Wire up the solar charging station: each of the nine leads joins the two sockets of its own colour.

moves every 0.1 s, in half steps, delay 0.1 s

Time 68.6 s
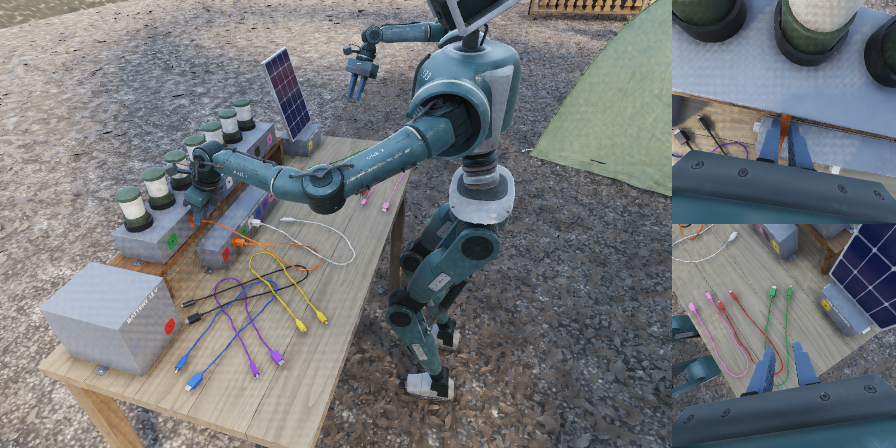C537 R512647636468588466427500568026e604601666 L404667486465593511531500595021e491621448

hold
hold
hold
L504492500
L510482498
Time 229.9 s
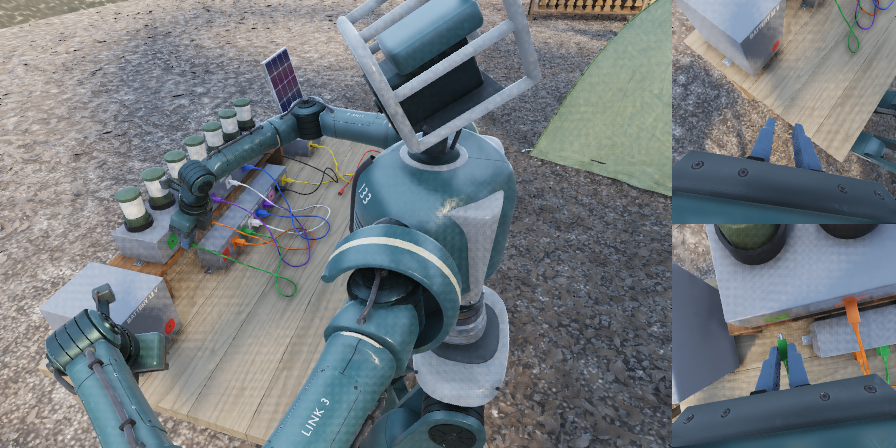C537 R404667463465593512531499595012e483604500 L421647360493588547599500513025e477604282

hold
R493500501500502500500
R487500504
R480502508e491498486
R478500509e493498487
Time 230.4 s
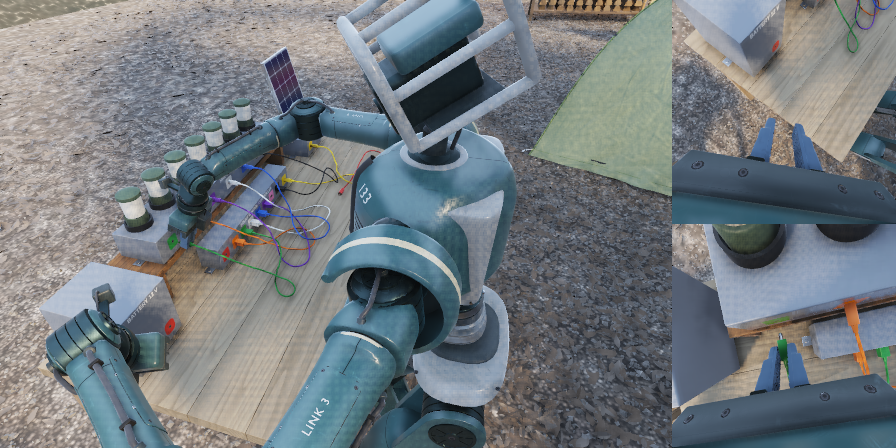C537 R402667464465593513532499595012e482604498 L421647360493588547599500514025e477603282

R476500508e490502484
R476500508501502503500e490500484
R474500507e494504486
R471498512502500505500e495502488
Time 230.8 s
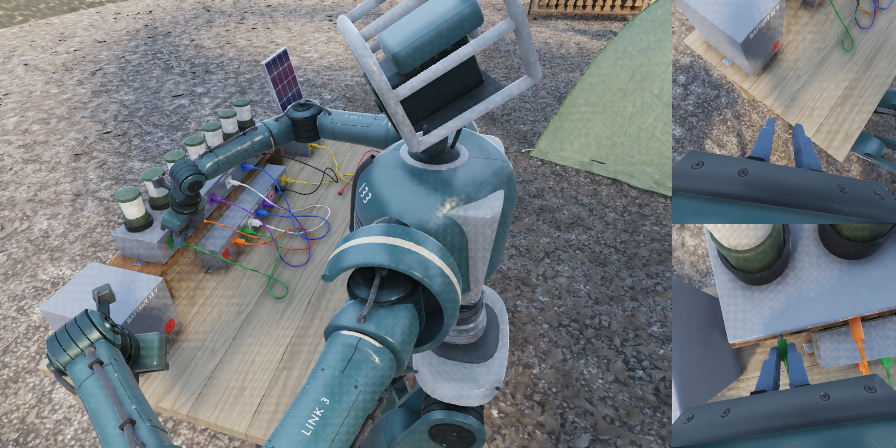C537 R398667465465593513533499595012e480604495 L421646360493588547599501513025e478603282

R469498513503500508500
R471498512
hold
hold
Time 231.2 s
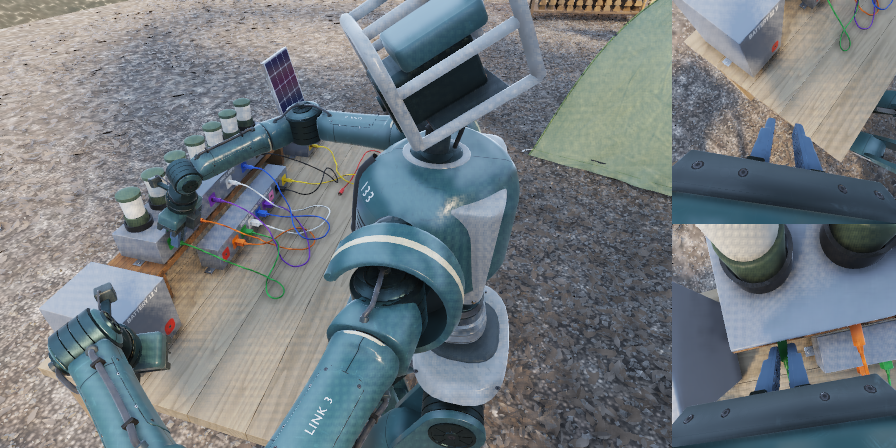C537 R396667466466593513532498595012e479604494 L421646360493588547599501513025e478603282

hold
hold
R482500509501500507500
R490500506
R497500501500500504500
